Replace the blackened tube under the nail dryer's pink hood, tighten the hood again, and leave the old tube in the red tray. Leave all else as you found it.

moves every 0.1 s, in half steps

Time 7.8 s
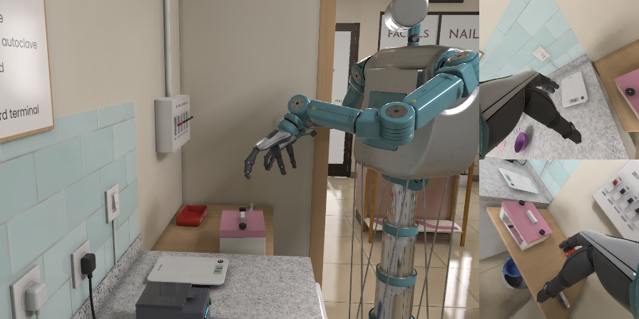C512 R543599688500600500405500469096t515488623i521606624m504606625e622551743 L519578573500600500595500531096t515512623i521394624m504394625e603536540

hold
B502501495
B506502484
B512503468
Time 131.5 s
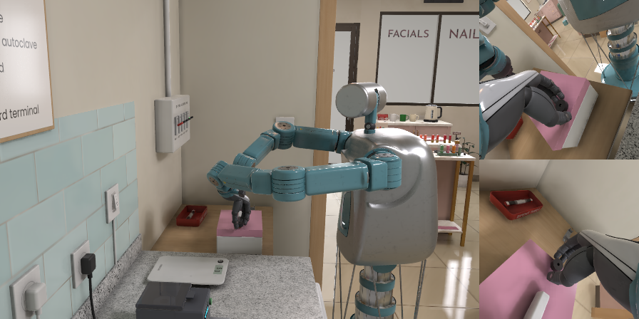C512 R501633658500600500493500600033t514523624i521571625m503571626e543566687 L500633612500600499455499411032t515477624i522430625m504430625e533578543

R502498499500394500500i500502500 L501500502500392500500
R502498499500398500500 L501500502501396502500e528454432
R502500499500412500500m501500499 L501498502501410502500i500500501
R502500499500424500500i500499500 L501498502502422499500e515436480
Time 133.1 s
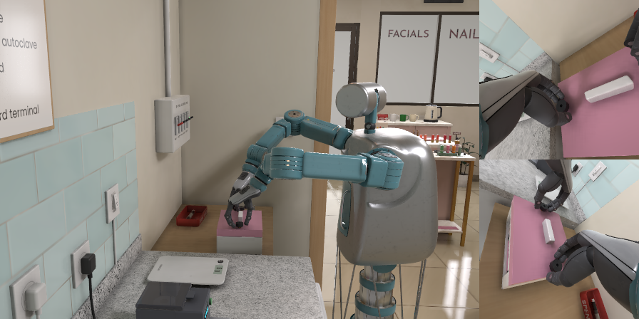C512 R502633658500600501435500424034t515522624i521571625m504571625e560558728 L500633613500600500594500534034t515477624i522429626m504429625e532566550

R498502501500430500500e497592517 L497502499500432500500
R500502504500424500500e490598502 L498502501497426499500
R502500504500414500500 L498500501499416498500
R503502501500402500500 L499502498500404500500e500500577
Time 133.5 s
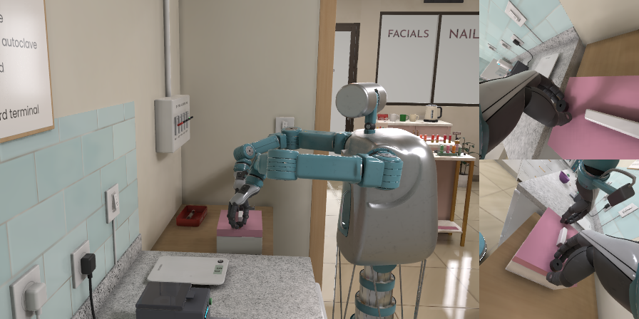C512 R502633659500600501485501401034t515522624i521571625m504571625e558575729 L499633613501600500561499579034t515477624i522429626m504429625e530570562

R497500499498394501500 L498500496500398500500e505480579
R498500501498392501500 L499498498498394501500e511476581
R501500502501400502500 L499498498498402501500e511490567
R500498500501416502500 L497498499501418502500
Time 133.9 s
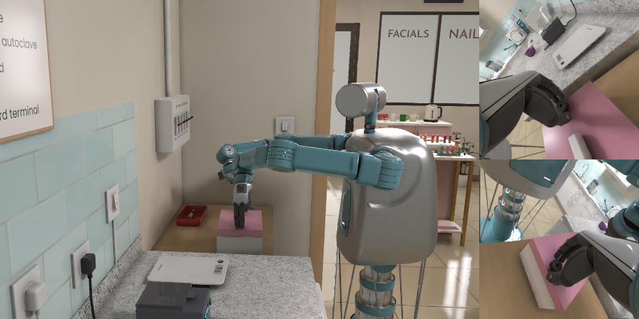C512 R502633659500600499554499416034t515522624i521571625m504571625e549580712 L499633613500600500494500600034t515477624i522429626m504429625e532566578

R498500501503444501500 L499500498500444500500e503528521
R498500501503474501500 L499500498500474500500
R499500503503492501500
L501500502
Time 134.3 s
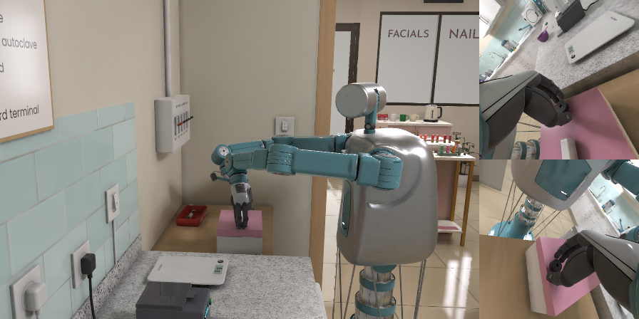C512 R502633659500600499569499428034t515522624i521571625m504571625e545580703 L499633613500600500476500597034t515477624i522429626m504429625e532570580

hold
hold
hold
Rt500506500i500495500m500495500 Lt500495500i500506500m500505500
Rt500511500i500490500m500490500 Lt500489500m500511500
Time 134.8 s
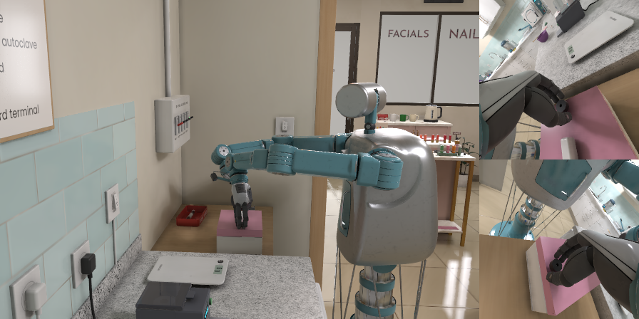C512 R502633659500600500569500428032t515523624i521570625m504570625e545579703 L499633613500600500476500597032t515477624i522430626m504430625e532570580

Rt501504499i500498500m500499500 Li500507500m500507500
Rt501511497i500494498m500497499 Lt500499500i500507500m500505500
Rt502518494i500489496m500496498 Lt500496499i499504499m500501499
Rt502522493i499486496m500493498 Lt501487496i499508497m500504498
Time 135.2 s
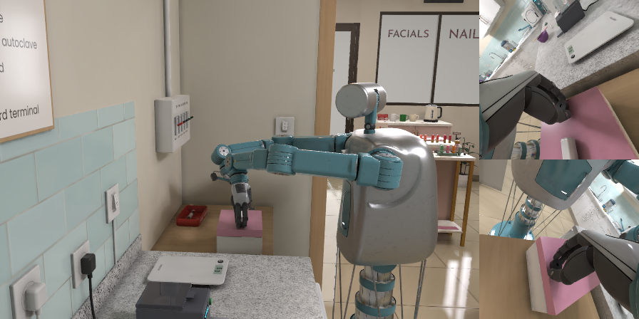C512 R502633659500600500569500427020t515530623i521565625m504565624e545579703 L499633613500600500476500597021t515472625i521436626m504436626e532570580

Ri499487496 Lt502479493i499512495m500506497
Ri499486496 Lt502483495i500509497m500505498
R501500497500514500500 L500500500500514500500t502483495i499510497m500506498
R501500497500540500500 L500498500500538500500e499474489
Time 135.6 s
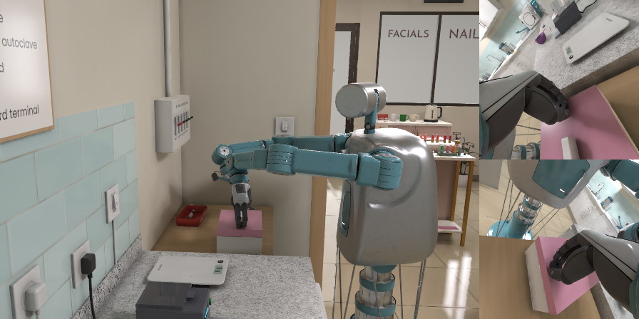C512 R502633659500600500566500425018t514531624i521564625m504564624e546579704 L499633613500600500480500598019t515470624i521436625m504437625e532570580

R501500497500568500500t503521493 L498498501500568500500i499511497
R501500497500590500500 L498500501500592500500e498456461
R501500497500604500500e550486598 L500500500500604500500t501483495i500512496m501506498
R500500496500610500500 L501500502500608500500t501480494i500513496m501507498
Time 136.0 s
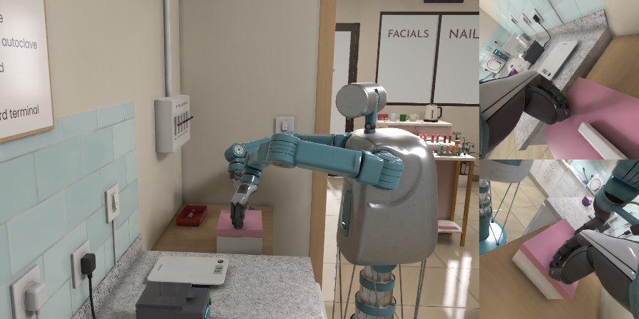C512 R502633659500600501504501400018t514531624i521564625m504564624e553579721 L499633613500600500547500588019t515471624i521437625m504437625e532561573

R498500496498604501500e543462564 L501500502500602500500t501478492i499515495m501507497
R498500496498590501500e528450538 L501500502500590500500t502476492m500508497
R497500495497580499500 L500500500500578500500t502477492
R497500495497576499500e508444503 L500500500502572499500
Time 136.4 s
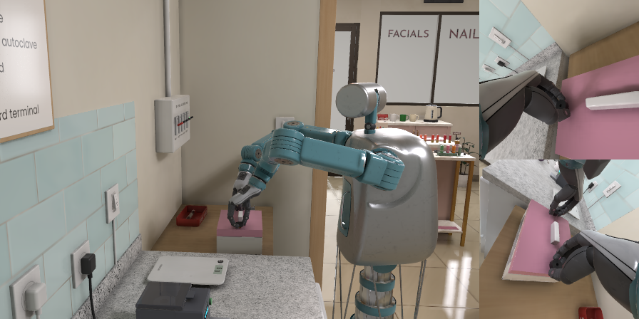C512 R502633658500600501444501417018t514531624i521564625m504564624e560569731 L500633613500600499590500544018t515470624i520436625m503438625e532556560

R498500496497572499500 L500500500502570499500t501484495i500511497m501505498
R498500496500570500500e496460486 L500500500500570500500
R496502495500574500500 L500500500500574500500t500484495
R496500495500584500500 L500500500499582498500
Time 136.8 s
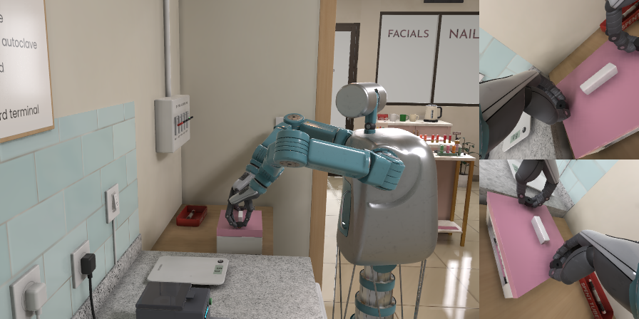C512 R502633658500600501414500449018t513531624i521564625m504564624e560561729 L500633613500600500600500500019t515471624i521437626m504437625e534555547

R494500496500594500500 L500500500499590498500
R494500496500598500500e462502445 L500500500500594500500e520498438
R495500498500598500500t505521492 L502502499502596499500t501481494i499512496m500506498
R493500499502586499500 L502502499501584497500t501479493i499513495m500507497
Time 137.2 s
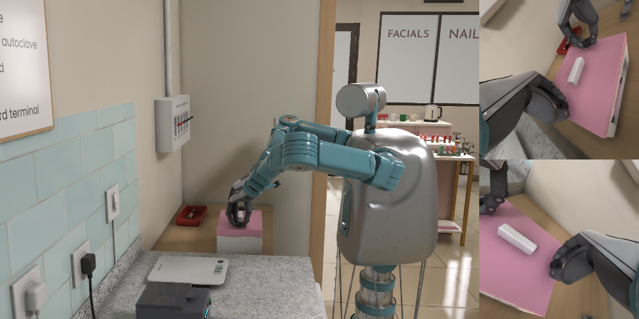C512 R502633658500600499402500521018t513530624i521564625m504564624e553562720 L500633613500600499574499433018t515470624i521437626m504437625e538555535

R496500500502570499500 L502500499500570500500t502477492i499515495m501508497
R496500500502562499500e475502445 L500500500500560500500e500512485
R496500500502562499500 L500500500500560500500t501480493i500513495m501507497e498550477
R496500500502566499500 L500500500500566500500t501484495i500510497m500505498e494586477
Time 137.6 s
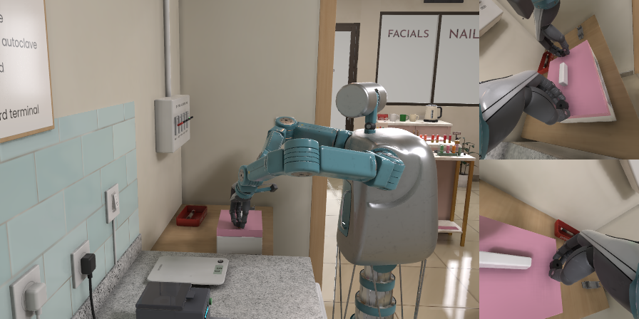C512 R501633658500600500421500561018t513530624i521563625m504564624e548563709 L500633613500600499538499408018t515470624i521437625m504437625e539558531

R496500500502570499500t506522493i499488496 L500500500500570500500t501482495i500511497e493596485
R496500502502576499500 L501500497500576500500t501481494i499511496m500506498e490592507
R496500502500590500500 L501500497500590500500t501479493i499513496
R496502502499604498500e484528428 L499500498500604500500t501477492i499515495m501508497
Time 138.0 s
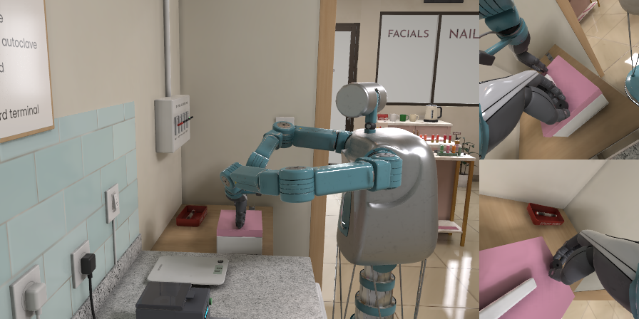C512 R501633658499600499468500595018t514530624i520563625m504563624e544567697 L500633612500600499481499402018t515470624i522437626m504437625e536576532

R497502503501610497500 L499500498500610500500
R499500503501608497500e492528431 L499500498500608500500
R501500502501594497500 L500500500500594500500t502477492
R501500502499574498500e497516455 L500500500500574500500
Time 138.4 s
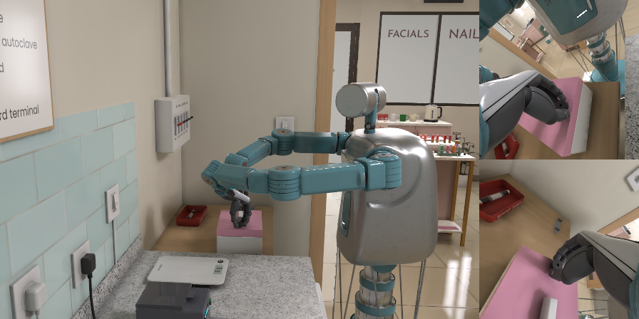C512 R501633659500600500536500593018t514530624i520564625m504564624e543572684 L500633612500600501422501437018t514470624i522437625m504437625e531580551

R501500502500544500500 L500500500498544501500
R500500500500518500500
hold
hold
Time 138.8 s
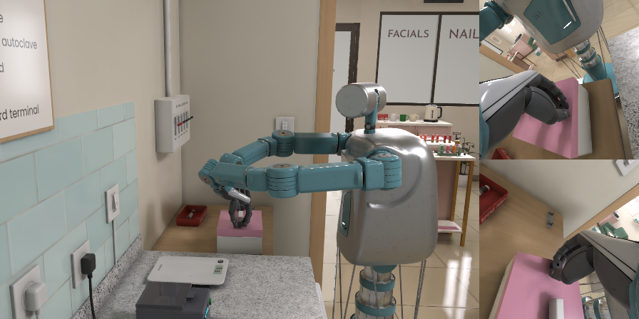C512 R501633659499600500548500588018t514531624i520564625m504564624e543573681 L500633612500600501415501448018t514470624i522437625m504437625e530580558

R500502500499496498500t505516495i500490497m500496499 L500500500498496501500t502482494i499511496m500506497
R502502499499492498500t502505499i500496499m500499500 L500500500498492501500t501494499i499504499m500502499
R502500499498490496500t500499500i500501500m500501500 L500500500499488503500t500501500i500499500m500499500
R502500499498484496500t500499500e499490503 L500500500499482503500i500498500m500498500
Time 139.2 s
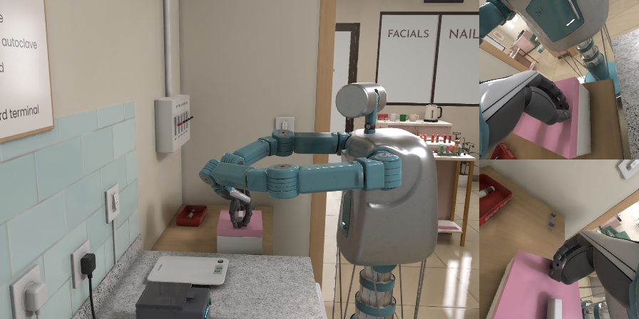C512 R501633659499600500543500590021t514529624i521566625m504565625e543573681 L500633612500600501418500443021t514473625i522436626m504436625e530580557

R501502497499466498500t500499500i500502500m500502500e500474509 L500500500498464501500t500501500i500498500m500498500
R501502497499444498500t500498500i500502500m500503500 L500500500498444501500t500501500i500498500m500497500e510494436
R501500497499420498500t500494500i500505500m500506500 L502500499500420500500t500504500i500494500m500494500
R501498497500404500500e508460551 L502500499500404500500t501506499i500494500m500494500e526486402
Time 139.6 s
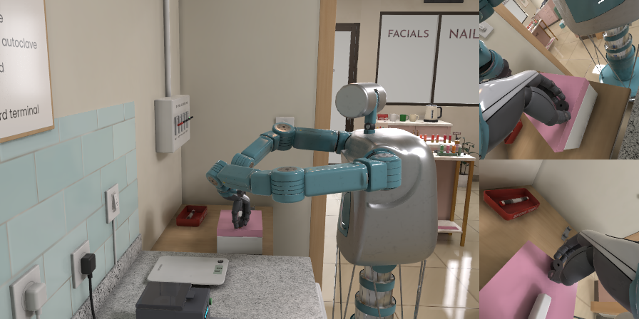C512 R500633658500600500499500600029t514525624i521570625m504570625e543567686 L500633612500600499451499413029t514475625i522432626m504432625e532580544

R503500497500396500500t501496500m500502500 L500500500500396500500t501504500i499495500
R503500497500398500500 L499498503501396502500e528464428
R504500498500408500500 L501500502503406501500e523450450
R504498498500420500500 L501500502502418499500t500499500
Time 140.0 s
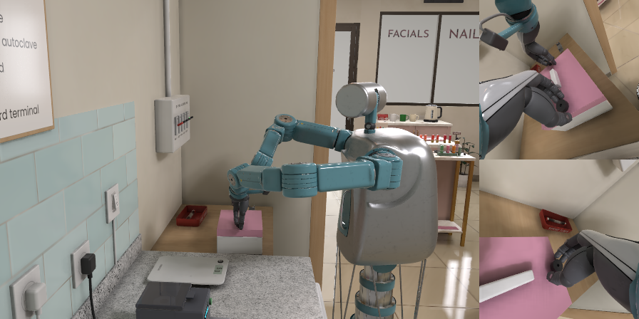C512 R501633658500600501435499576033t515523624i521571625m504571625e546560699 L500633613499600499518499402035t515478625i521428626m504429625e538572529

R502500499499426498500 L501500502502424499500
R500500500499428498500 L499500503500428500500e503452503
R501500502500430500500 L499500503500430500500
R503500501498430501500 L499500503502428499500
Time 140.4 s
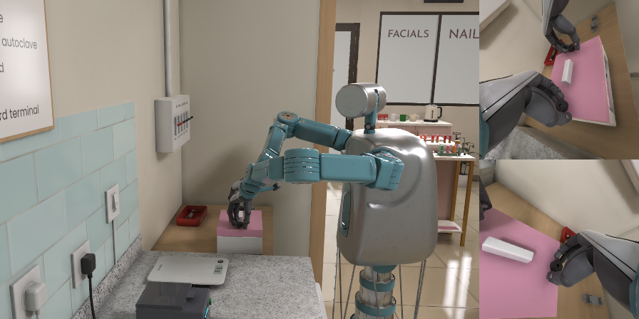C512 R501633658500600501406500534033t515523624i521571625m504571625e550558711 L501633613500600499564499423034t515478624i521428626m504429625e539563529

R502500499498420501500 L498498501502416499500e489494525
R503500501500408500500 L496498502501404502500
R502500504500404500500e537494560 L495498504501402502500
R502500504499406498500 L497500503501406502500e474504569
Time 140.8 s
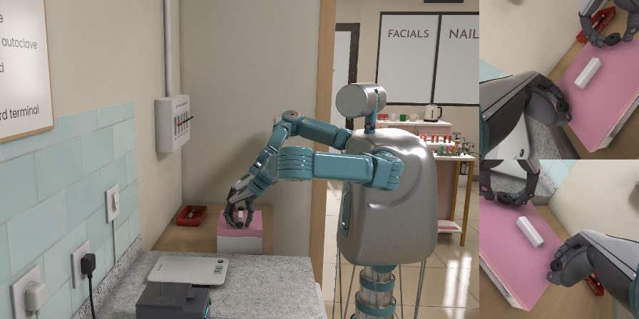C512 R502633658500600501404500471033t515523624i521571625m504571625e557558724 L500633613500600500597500478034t515478624i521428626m504429625e536563536

R500500500499414498500 L498500501500414500500
R498498501498426501500 L498498501500424500500
R498500501498436501500 L498502501500434500500
R498500501501438502500e502546519 L498502501500436500500e490502560
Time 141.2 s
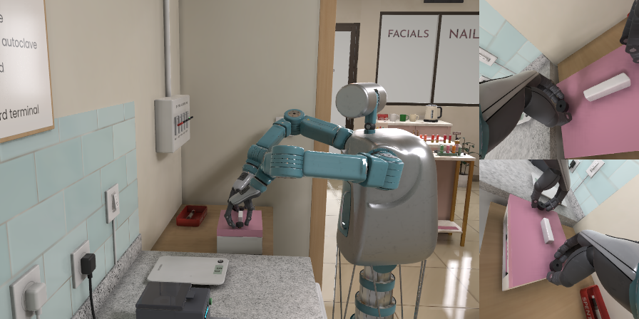C512 R502633658500600501431500427033t515523624i521571625m504571625e560557728 L500633614500600500595500530034t515478624i521428626m504429625e532565549

R500500500500432500500e498582519 L499500498499432498500
R502500504500426500500e493602510 L498498501500428500500
R500500504498420501500 L498502501500422500500
R500502504500408500500 L497502499500410500500
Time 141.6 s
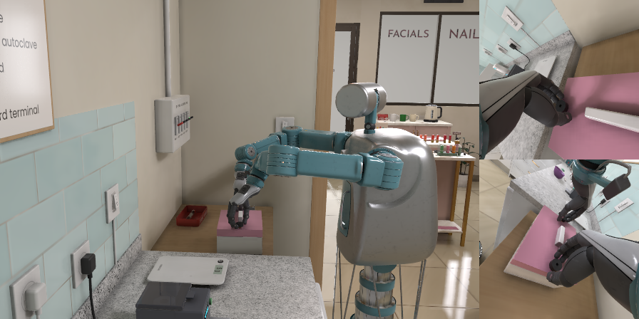C512 R502633659500600500478500402033t515523624i521571625m504571625e559574729 L499633613500600501566499575034t515478624i521428626m504429625e530567562

R500500500500396500500 L498502496499400498500e503504573
R499500498498392501500 L499500498497394499500e508498575
R498500501499394503500 L497496499498398501500
R498500501501410502500 L499500498500412500500
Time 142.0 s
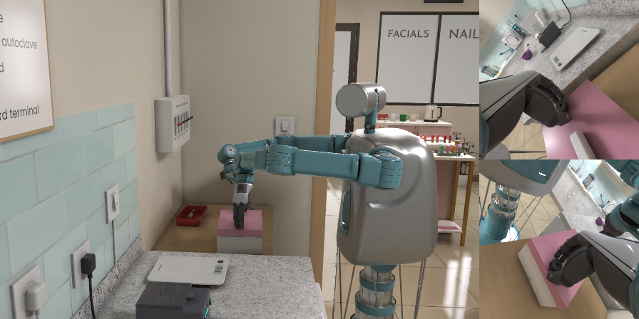C512 R502633659500600499550499413033t515523624i521571625m504571625e549580713 L499633613501600500499500600034t515478624i521428626m504429625e531569576

R500500500503430501500 L498500496500432500500
R500500500503462501500 L501500497500462500500
R499500503503486501500 L500500500
R499500503
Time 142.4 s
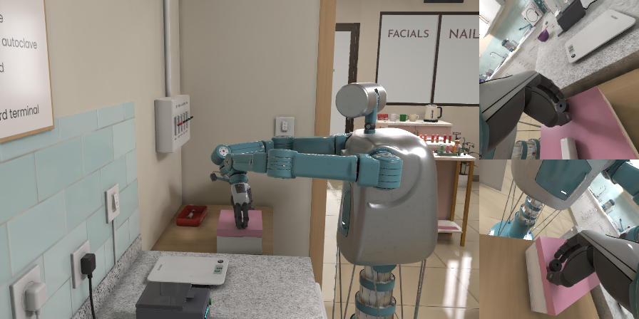C512 R502633659500600499569499427033t515523624i521572625m504571625e545580703 L499633613501600500475500597034t515478624i521428626m504429625e532573580

hold
Lt500499500i500501500m500501500
Rt501506500i500494500m500495500 Lt500493500i500507500m500506500
Rt501510500i500489500m500490500 Lt500492500i500509500m500508500
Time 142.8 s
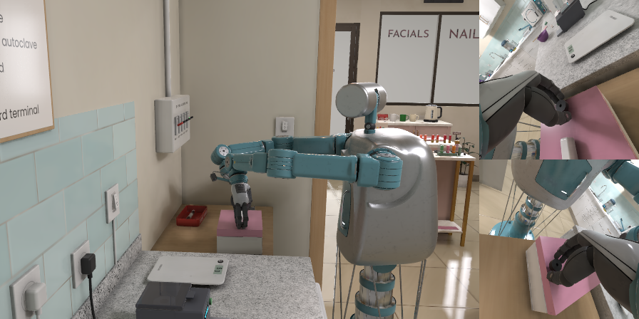C512 R502633659500600500569500427028t515526624i521568625m504568625e545580702 L499633613501600500476500597027t515474625i521432626m504432625e532573580

Rt501504500i500498500m501500500 Lt501493499i500505499m500502499
Rt501511497i500494498m501498499 Lt500499500i500503500m500502500
Rt501517494i500491496m500497498 Lt500497499i500504499m500502499
Rt501518494i500489496m500494498 Lt501488497i500510498m500506499
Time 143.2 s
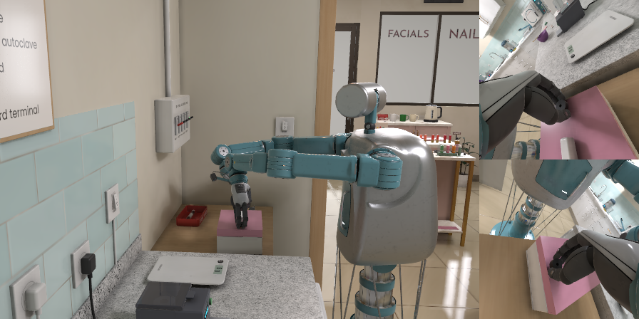C512 R502633659500600500569500427018t516531623i521564624m504565624e545580702 L499633613501600500476500597019t515470624i521437625m504435625e532573580

Lt502479493i499514495m500508497
Rt501517495i499489497 Lt502478492i499514495m501508497
R501498497500516500500t501518494m500495499 L501500502500516500500t502478492i499514495m501508497e500484496
R501500497500542500500t501519494i499488497 L501500502501542502500
R499500498500570500500t501520493i499487496m500494498e532496580 L501500502501570502500t501486496i499510497m500506498
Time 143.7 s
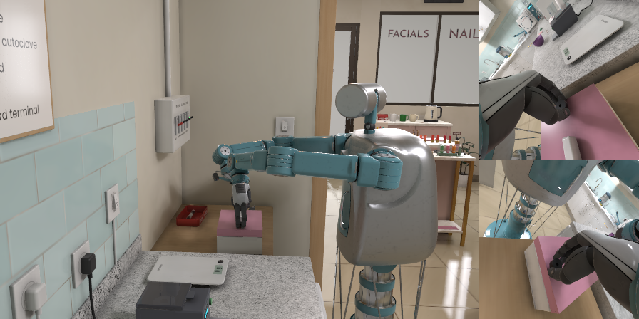C512 R502633659500600500563500422018t516531624i521564625m504565624e547580707 L499633613501600500484500599017t516469624i521438625m504436625e532570579

R499500498500594500500 L501500502500594500500
R499500498500606500500 L501500502500606500500t501483495i499512496m500507498e496462444
R497500499498612501500e551476587 L501500502500608500500t501481493i499513495m501508497
R497500497498604501500 L501500502500600500500t501478492i499515495
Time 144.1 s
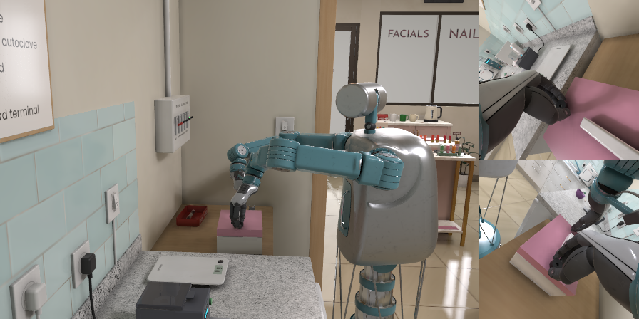C512 R502633659500600501492501400018t516531624i521564625m504564624e556577726 L499633613500600500557500582017t516469624i521438625m504436625e531563568

R495500498498590501500e528446538 L503500501500588500500
R496500500498580501500 L503500501500578500500m500508497
R496500500500576500500 L500500500499574498500e508480441
R496500500500574500500e502482499 L500500500499574498500t500480493
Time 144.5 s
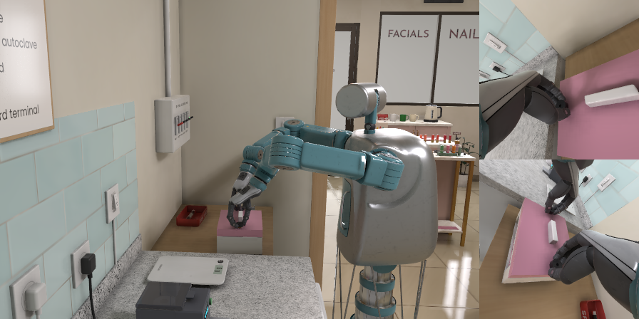C512 R502633658500600500437501423018t516531624i521563625m504564624e561567731 L500633614500600500593500536017t516469624i521438625m504436625e532559555

R496500500500574500500 L502500499500574500500t499486496i500510497m501506498
R494500501501582502500 L502500499502580499500
R494500501503592501500 L502500499501590497500
R495500503501600502500 L502500499500596500500e524496427
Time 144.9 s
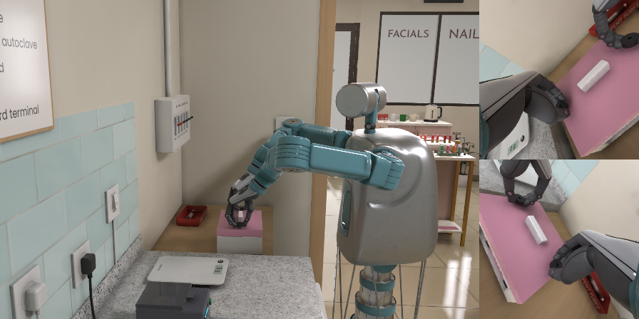C512 R502633658501600501405501469018t515531624i521563625m504564624e558567728 L500633614500600500598500479018t516470624i522438625m504436625e535558541

R493500503500600500500 L501502497500596500500t500483494i499511496m500507497
R495500503500594500500e460504437 L503502497499592498500t500479493i499513495m500508497
R495500504503582501500 L501502497501580497500t501478493i499514495
R495500504503572501500 L499500498502568499500m500509497
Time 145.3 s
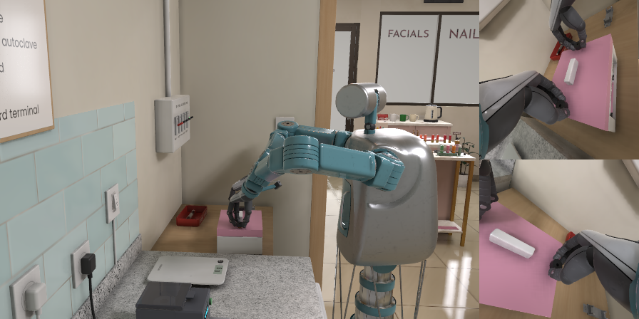C512 R502633658500600500404500527018t515531624i521563625m504564624e551568717 L501633613500600499570499428017t515469624i521438625m504436625e539556532

R496500506502566499500e475504445 L499500498500564500500e503526488
R496500506502568499500 L497502499500566500500m501509496e493566485
R498500505502572499500 L497502499500570500500e493592485
R498500505502576499500t502521492i500489496e481508440 L499500498500574500500e490596502
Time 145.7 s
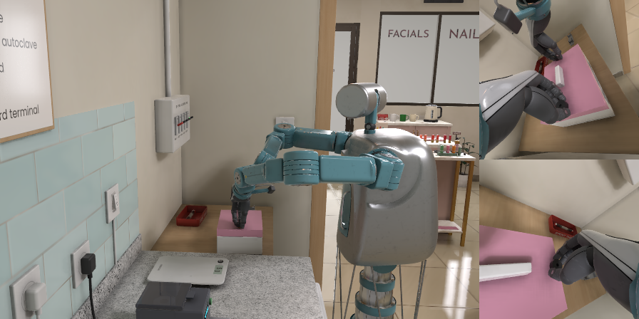C512 R501633658500600500431500573018t515531624i521563625m504564624e546570706 L501633613500600500524500403017t516469624i522438625m504436625e538567529

R498502505501586497500e483504435 L499500498500586500500
R501502506501600497500e485492423 L499502498500600500500
R501502506501608497500e488486417 L499502498500608500500
R503502505501610497500e493484417 L499500498500610500500t499479492
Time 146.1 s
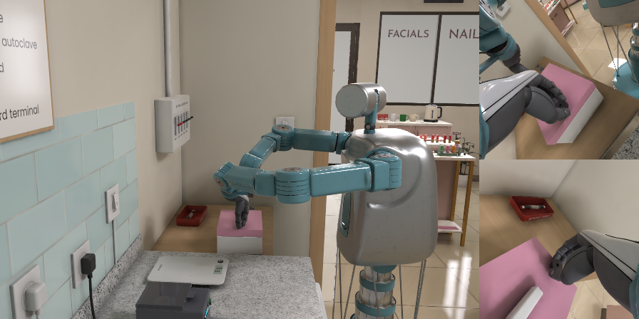C512 R501633658500600499491501600018t515530623i521562624m504564624e543569691 L500633612500600500459500409017t516469624i522438625m504436625e534578539

R502500504502600499500 L500500500500600500500
R502500504502582499500 L498500501500582500500
R503500503499552498500e500528480 L500500500498552501500
R503500503499522498500 L501500502
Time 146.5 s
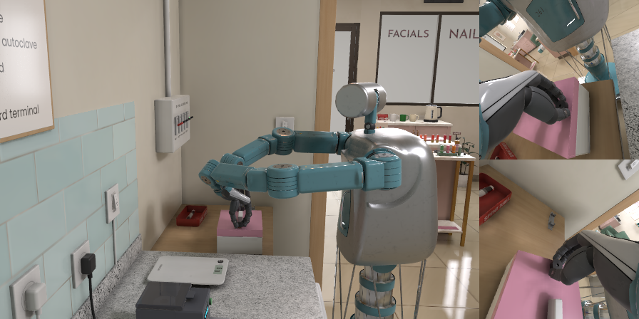C512 R501633659500600500547500588018t514531623i521562624m504564624e543571681 L500633612501600501416501446017t515469624i522439625m504436625e530580557

Rt504522493i499490497 L501500502499506503500
hold
hold
R503500501500496500500t502514496i499493498m500496499 L501500502498496501500t500486496i499509497m500506498
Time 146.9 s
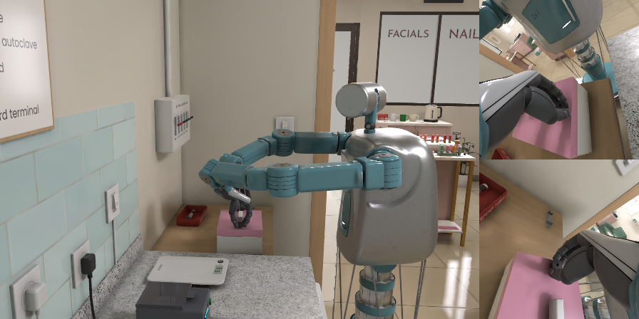C512 R501633659500600500549500587018t515531624i521563625m504564624e543572680 L500633612500600501414500448017t515469624i522439625m504436625e530580558

R502500499500492500500t500503499i500498500m500499500 L501500502500492500500t500497499i500502499m500501499
R500500500499490498500t499499500i501500500m500501500 L501500502500488500500t500501500i500499500m500499500
R499502498499484498500t499499500i500501500m500502500 L498500501500482500500t500501500i500498500m500498500
R499502498499466498500t499499500i500502500m500502500e501478511 L498500501500466500500t500501500i500498500m500498500
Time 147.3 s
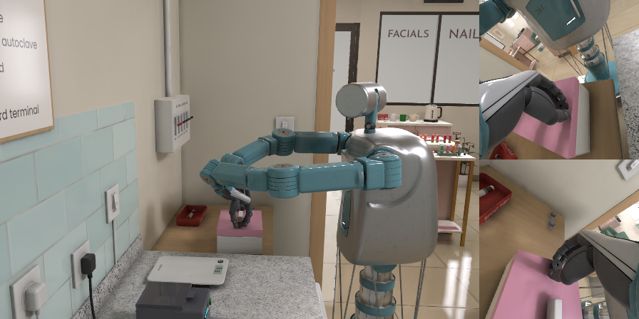C512 R501633659500600500542500591021t515529624i522564625m504565624e543572681 L500633612500600500419500441021t515472624i522437625m504434625e531580555

R501500497500444500500t500498500i500502500m500503500 L500500500500444500500t500502500i500498500m500498500
R501498497500420500500t500494500i500505500m500505500 L502500499500420500500t500506500i500493500m500494500
R502500499500402500500t500494500i500505500e507458554 L501500502500404500500t500506500i499492500m500496500e526488404
R502500499500396500500t500496500m500503501 L501500502500396500500t500504500m500497500
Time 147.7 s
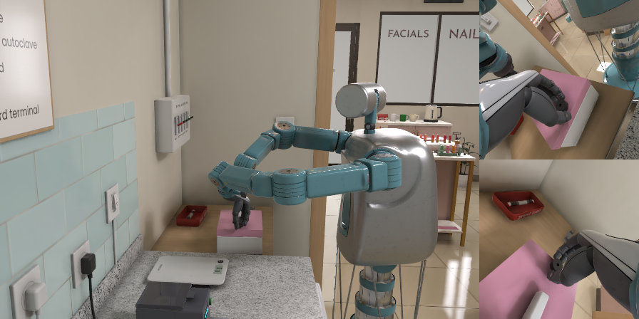C512 R501633658500600500490500600031t515524624i521569625m504570624e543564689 L500633612499600499459499409032t515477624i522430625m504430625e534579539

R502500499499398498500 L501500502500396500500i499498500e529464425
R502500499499408498500 L501498502503406501500e521452451
R502500499500418500500 L501498502503418501500i500501500
R502500499498424501500 L501500502502424499500
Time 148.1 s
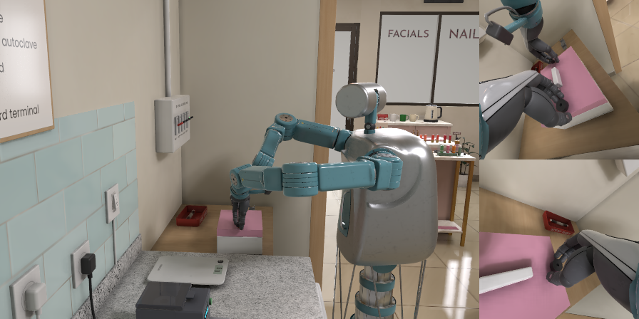C512 R501633658500600501436500576034t515522624i521571625m504571625e547558701 L500633613499600499518499402034t515478624i521428625m504429625e539570528

R502498499498428501500 L501500502502426499500
R501500502500430500500 L499500503502428499500e500506500
R500500500500428500500 L499500503500426500500e495540504
R500500500499414498500 L496500502500412500500
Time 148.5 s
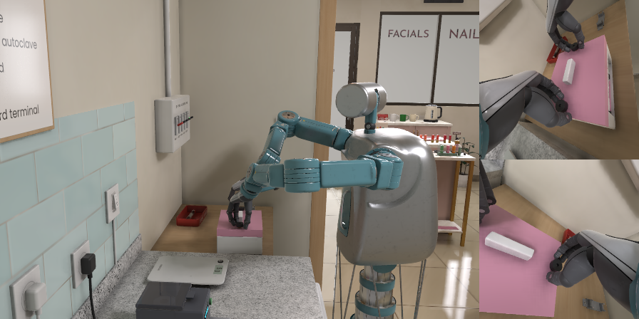C512 R501633658500600501404500527034t515522624i521571625m504571625e551557714 L501633613500600499569499428034t515478624i521429625m504429625e539570528

R503500501499402498500 L495498503501400502500
R503500503498402501500e537500562 L495498504501398502500
R502500504498406501500 L497500503500404500500
R501500502500416500500 L498500501500416500500
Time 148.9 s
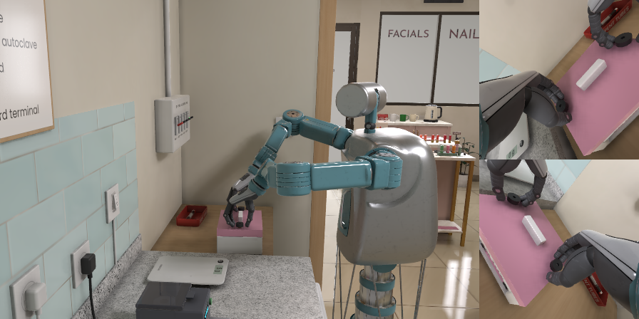C512 R502633658500600501408501460034t515522624i521571625m504571625e559557726 L500633614500600500599500489034t515478624i521429625m504429625e534574538

R499500503500428500500 L497500499498428501500e481496564
R498498501498436501500 L500500500498434501500
R498498501498438501500e502552519 L498500501498436501500e488496560
R498500501500432500500e498586519 L498502501500434500500
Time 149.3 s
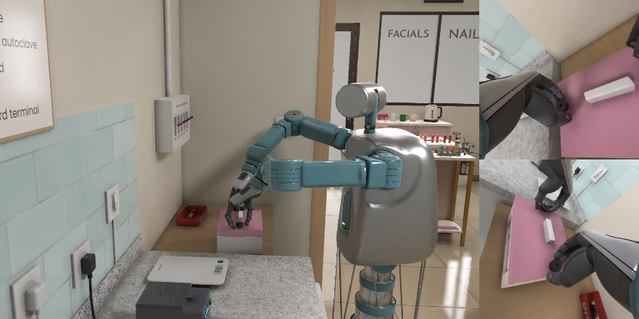C512 R502633658500600500437500422034t515522624i521571625m504571625e560560729 L500633613500600500593500538034t515478624i521429625m504429625e531574551

R501502502500426500500e493598508 L497500499500430500500e494482564
R502500504500420500500 L499502498499422498500e496472572
R502500504500408500500 L497498499500410500500e500468577
R501500502501398502500 L499500498500398500500e505470583
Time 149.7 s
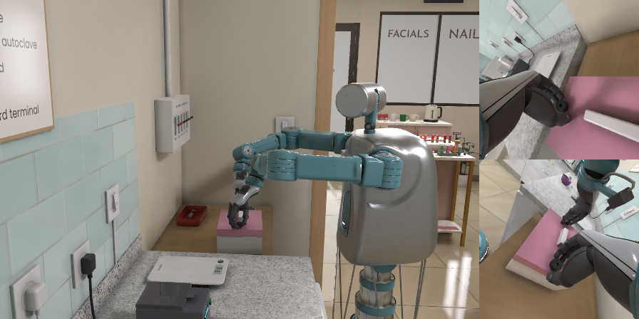C512 R502633659500600501489501401034t515522624i521571625m504571625e557576727 L499633613501600500558499581034t515478624i521429625m504429625e530570565

R498502501498392501500 L497498499500394500500
R498500501500396500500 L497498499500398500500
R499500498500410500500 L501502497500414500500
R500500500501434502500 L501500497498436501500
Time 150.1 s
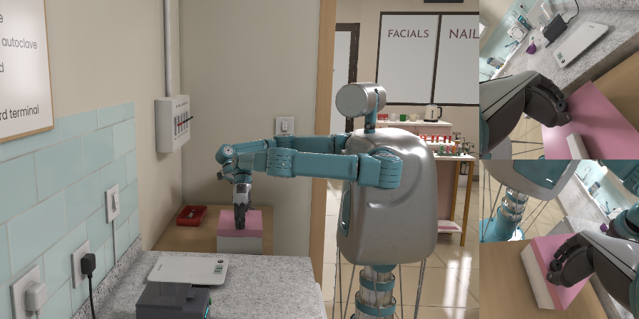C512 R502633659500600499556499417034t515522624i521571625m504571625e547580708 L499633613501600501491499600034t515478624i521429625m504429625e531572578

R501502502503464501500 L500500500498466501500e505504520
R499500503 L500500500500488500500
hold
hold
